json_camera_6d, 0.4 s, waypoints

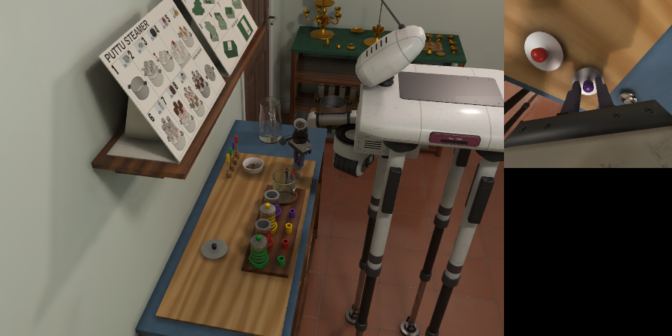R 215 -28 2181, 1 79 61, -53 -51 68, 27. Base. Camera 2113, -2 -80 -60
{"arm": {"position": [0.215, -0.028, 2.181], "rotation": [-0.848, 0.332, -0.414, -0.530, -0.510, 0.677], "gripper": 0.027}, "base": [0.000, 0.000, 0.000]}

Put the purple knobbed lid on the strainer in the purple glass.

{"arm": {"position": [0.215, -0.037, 2.174], "rotation": [-0.848, 0.332, -0.414, -0.530, -0.510, 0.677], "gripper": 0.014}, "base": [0.000, 0.000, 0.000]}
